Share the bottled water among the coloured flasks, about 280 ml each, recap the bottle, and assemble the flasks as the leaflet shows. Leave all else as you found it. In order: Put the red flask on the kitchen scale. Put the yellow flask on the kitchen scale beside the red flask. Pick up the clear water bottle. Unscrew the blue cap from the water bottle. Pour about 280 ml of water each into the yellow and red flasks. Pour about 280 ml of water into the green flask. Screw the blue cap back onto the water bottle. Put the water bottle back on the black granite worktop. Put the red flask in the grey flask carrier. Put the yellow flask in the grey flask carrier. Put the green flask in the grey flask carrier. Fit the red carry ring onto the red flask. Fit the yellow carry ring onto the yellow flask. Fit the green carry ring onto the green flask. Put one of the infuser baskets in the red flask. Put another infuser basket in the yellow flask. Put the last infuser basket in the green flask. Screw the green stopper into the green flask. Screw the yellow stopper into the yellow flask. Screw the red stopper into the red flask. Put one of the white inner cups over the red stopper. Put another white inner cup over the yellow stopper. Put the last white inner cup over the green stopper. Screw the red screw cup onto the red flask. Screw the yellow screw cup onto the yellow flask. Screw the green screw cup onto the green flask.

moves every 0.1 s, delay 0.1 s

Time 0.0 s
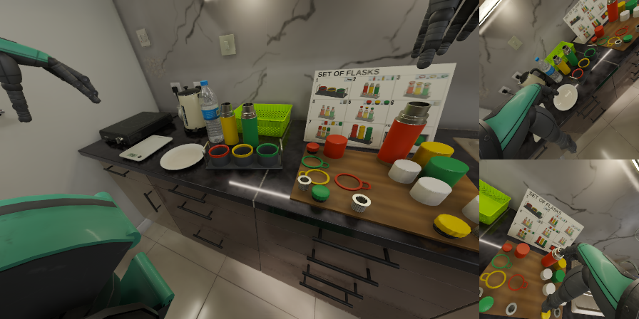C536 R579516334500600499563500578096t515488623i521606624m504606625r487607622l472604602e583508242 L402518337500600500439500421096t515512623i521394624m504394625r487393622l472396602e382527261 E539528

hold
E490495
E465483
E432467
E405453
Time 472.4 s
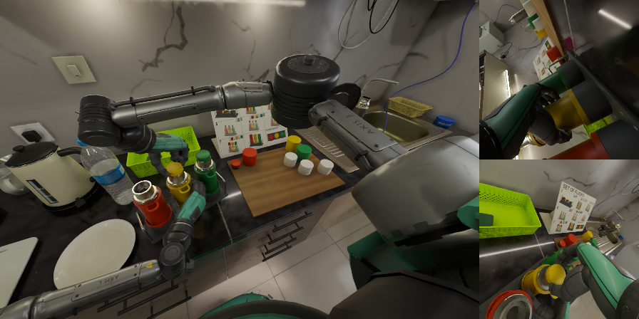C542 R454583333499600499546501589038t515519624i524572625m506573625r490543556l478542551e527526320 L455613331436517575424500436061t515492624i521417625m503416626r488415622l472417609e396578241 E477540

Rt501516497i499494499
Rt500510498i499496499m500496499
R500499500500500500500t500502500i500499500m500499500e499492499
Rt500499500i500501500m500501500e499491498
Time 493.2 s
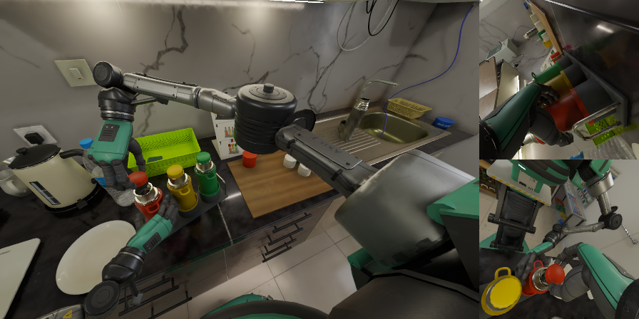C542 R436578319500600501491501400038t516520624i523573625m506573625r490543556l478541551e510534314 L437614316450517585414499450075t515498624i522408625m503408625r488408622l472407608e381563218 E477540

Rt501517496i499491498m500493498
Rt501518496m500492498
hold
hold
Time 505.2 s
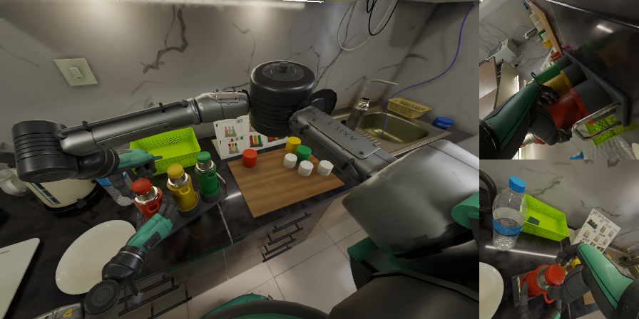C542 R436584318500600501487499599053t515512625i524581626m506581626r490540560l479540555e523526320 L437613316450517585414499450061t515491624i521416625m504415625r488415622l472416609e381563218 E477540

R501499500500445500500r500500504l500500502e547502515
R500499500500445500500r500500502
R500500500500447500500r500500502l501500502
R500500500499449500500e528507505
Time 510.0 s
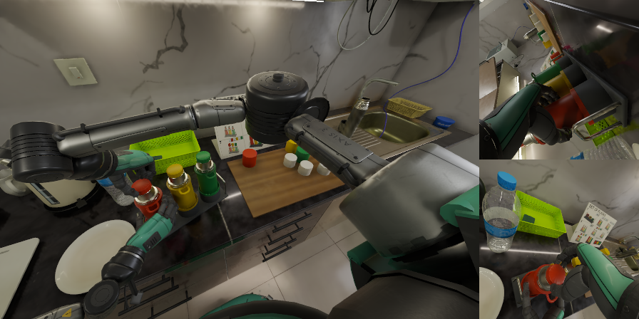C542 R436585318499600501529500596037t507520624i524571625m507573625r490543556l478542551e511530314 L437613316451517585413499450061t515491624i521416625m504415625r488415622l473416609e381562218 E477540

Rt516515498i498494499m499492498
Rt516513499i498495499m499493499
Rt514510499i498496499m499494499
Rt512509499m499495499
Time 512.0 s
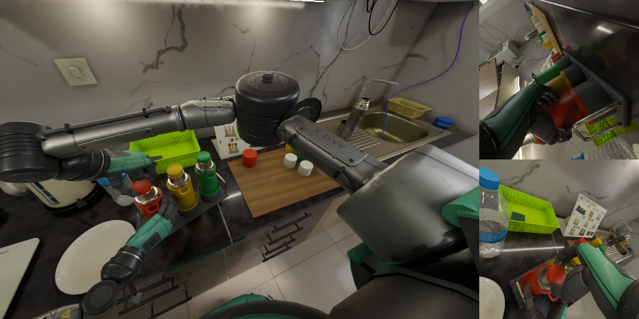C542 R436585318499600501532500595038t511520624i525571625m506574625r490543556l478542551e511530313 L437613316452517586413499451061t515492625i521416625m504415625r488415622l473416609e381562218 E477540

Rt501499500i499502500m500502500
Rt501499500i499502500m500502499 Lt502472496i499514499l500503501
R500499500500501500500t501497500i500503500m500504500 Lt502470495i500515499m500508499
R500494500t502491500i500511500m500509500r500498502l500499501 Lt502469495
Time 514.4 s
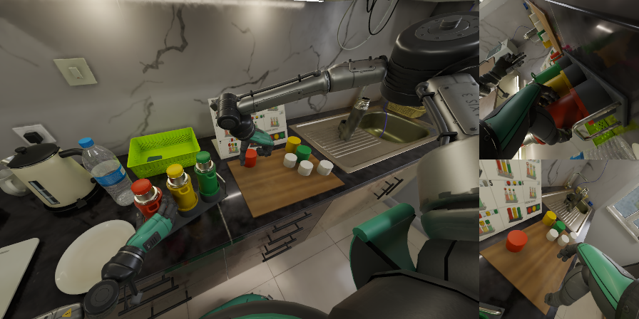C542 R519592355500600500586500551079t515500624i524594626m506594625r490540566l479539560e575516318 L437613316450517585414499450061t515492624i521416626m504415625r488415622l473416609e380562218 E477540

R547515522500511500500
R548515522501511499500 Lt502468494i499516498l500503501
R548515521501512499500 Lt502465493i499517498m500509499
R548515521500512500500 Lt502463492i499518497m500510498r500505499
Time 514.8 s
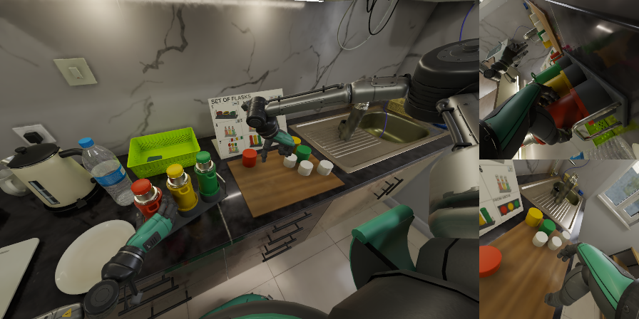C542 R540599365500600501593500536079t515500624i524594626m506594625r490540566l479539560e586522315 L437613316450517585414499450061t515492624i521416626m504415625r488415622l473416609e381562218 E477540

R548515522500511500500e520520492 Ll500501500
R548515522501511500500e516521494 Lt502464493i500518498
R548516521501512499500 Lt502466494i500517499m500509499
R546518521501511499500 Lt501469495i500516499m500508499
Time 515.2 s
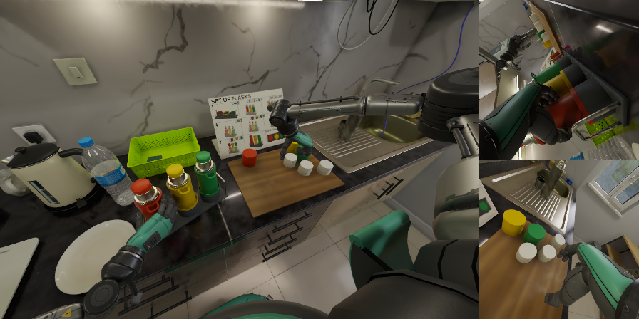C542 R560606374500600501598500520079t515500624i524594626m506594625r490540566l479539560e593529312 L437613316450517585414499450061t515491624i521416625m504415625r487415621l473416609e381562218 E477540

R543521520500510500500e502516500 Lt501472496i500514499m500507499r500504500l499502500
R533521515500508500500 Lt501473496
R520520509501505500500 Lt501474496i500513499
R507513504501502500500 Ll500503500
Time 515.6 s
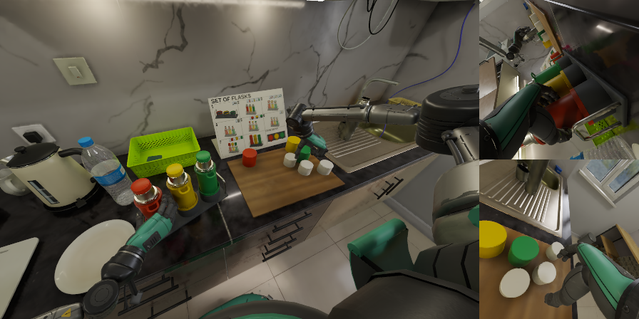C542 R577614381500600500600500506079t515500624i524594626m506594625r490540566l479539560e593534312 L437612316450517585414499450061t515492624i521416625m504415625r487415622l472416609e380562218 E477540

R501506501 Lt501472496i499514499
Lt501470495i499515499m500508499
Lt502468495i500516499l500504501
hold
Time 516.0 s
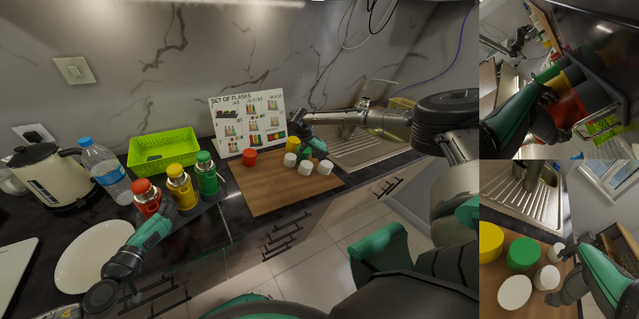C542 R578617382500600501600500505079t515500624i524594626m506594625r490540566l479539560e592535313 L437613316450517585414499450061t515492624i521416625m504415625r487415622l472417609e381562218 E477540

Li500516498
Ll500502500
hold
hold
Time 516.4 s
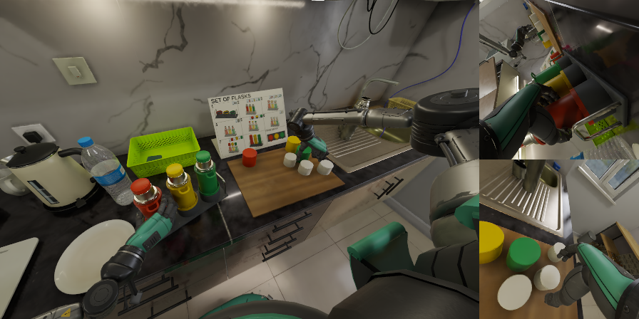C542 R578617382500600501600500505079t515500624i524594626m506594625r490540566l479539560e592535313 L437613316450517585414499450061t515492624i521416625m504415625r487415622l472417609e381562218 E477540

hold
Lt501469495l500503501
hold
hold
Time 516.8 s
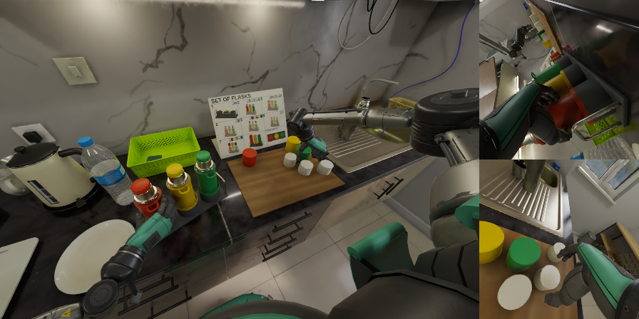C542 R578617382500600501600500505079t515500624i524594626m506594625r490540566l479539560e592535313 L437613316450517585414499450061t515492624i521416625m504415625r487415622l472416609e380562218 E477540

hold
Lt501470495i500515499r501504500l500501500
hold
hold
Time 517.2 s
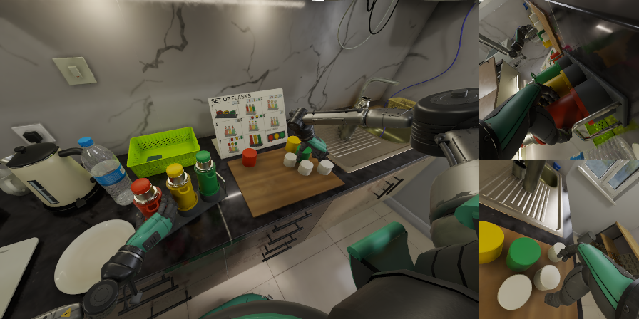C542 R578617382500600501600500505079t515500624i524594626m506594625r490540566l479539560e592535313 L437613316450517585414499450061t515492624i521416625m504415625r488415622l472416609e381562218 E477540

hold
hold
hold
hold
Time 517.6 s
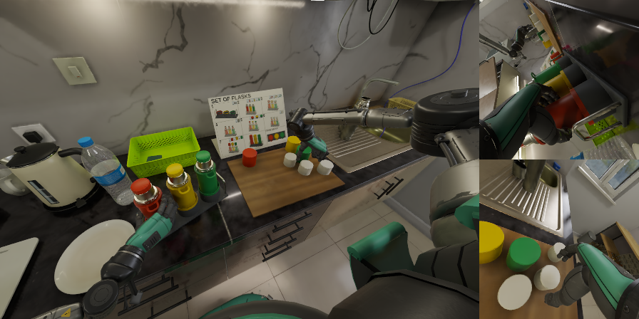C542 R578617382500600501600500505079t515500624i524594626m506594625r490540566l479539560e592535313 L437613316450517585414499450061t515492624i521416625m504415625r488415622l473416609e381562218 E477540

hold
hold
hold
hold
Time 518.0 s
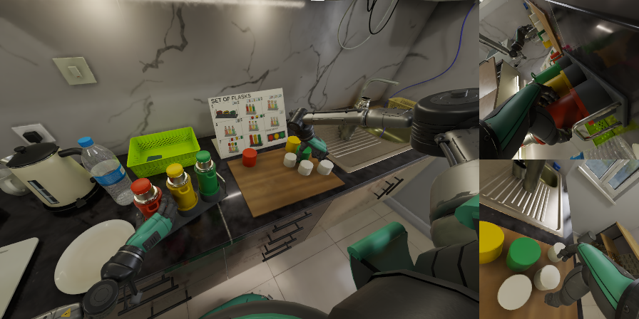C542 R578617382500600501600500505079t515500624i524594626m506594625r490540566l479539560e592535313 L437613316450517585414499450061t515492624i521416625m504415625r488415622l473416609e380562218 E477540

hold
hold
R501505500t500504500i500498500m500498500
R501511500t500506500i500496500m500495500
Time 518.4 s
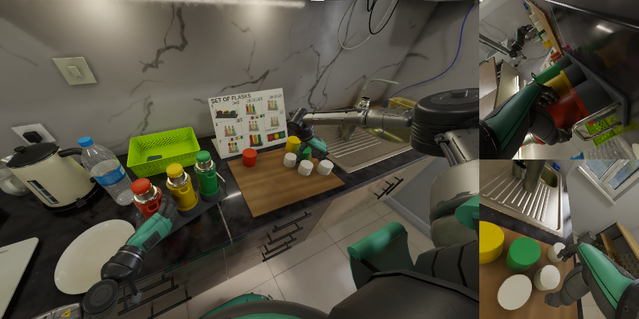C542 R578617382500600501600500505079t515500624i524594626m506594625r490540566l479539560e592535313 L437613316450517585414499450061t515492624i521416625m504415625r488415622l473416609e380562218 E477540

R500515500i500496500
R500516500i500496500m500495500
R500516499500500499500t500506501i500498500m500498500
R500513499t501513500i500495500m500495499r500500498l500500498
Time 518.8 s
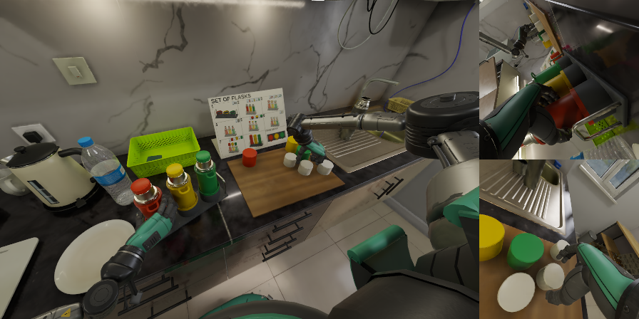C542 R578624382500600501600500505068t515505624i524589625m506588625r490540566l479539560e590538314 L437613316450517585414499450061t515492624i521416625m504415625r488415622l473416609e380562218 E477540

R500507499t501500500i500499500m500499500r499500500l501500500
Rt500496500l500500501
Ri500501500r500500501l500500501
Rm500501500
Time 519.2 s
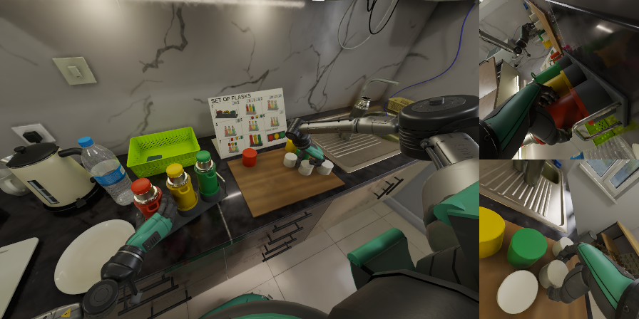C542 R578626382501600501600499505064t515508624i524587625m506587625r490540566l479539560e590539315 L437613316450517585414499450061t515492624i521416625m504415625r488415622l473416609e380562218 E477540

hold
hold
R500500500t500501500i500499500m500498500
R500501500t500507500i500493500m500495500
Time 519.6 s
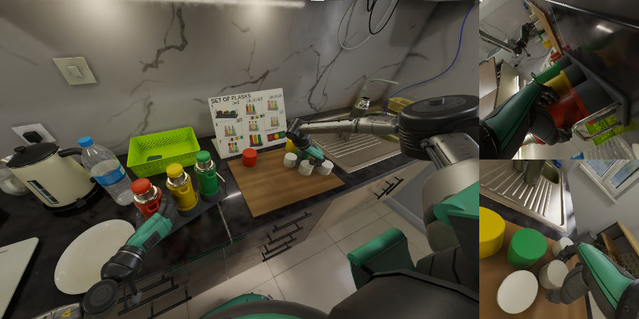C542 R578626382501600501600499505066t515506625i524587625m506587625r490540566l479539560e590539315 L437613316450517585414499450061t515492624i521416625m504415625r488415622l473416609e380562218 E477540

Rt500510500i500490500
Rt500504500i500495500m500495500
Rt500503500i500496500m500495500
Rt500498500i500499500m500498500
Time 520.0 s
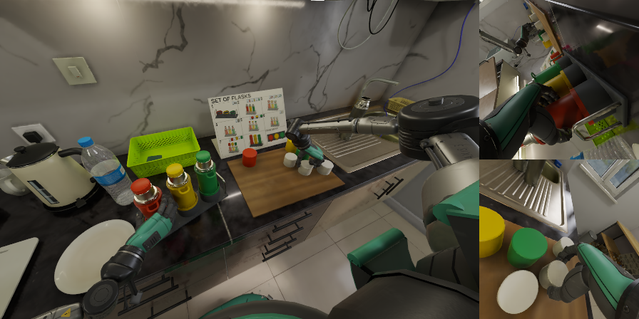C542 R578627382501600501600499505054t515512625i524580626m506582625r490540566l479539560e590539315 L437613316450517585414499450061t515492624i521416625m504415625r488415622l473416609e380562218 E477540

Rt500504500i500497500
R500499500t501509499i500496499m500498499r500500497l501500497
R496493498500499500500t501512499i499495499m500496499
R491486494500497500500
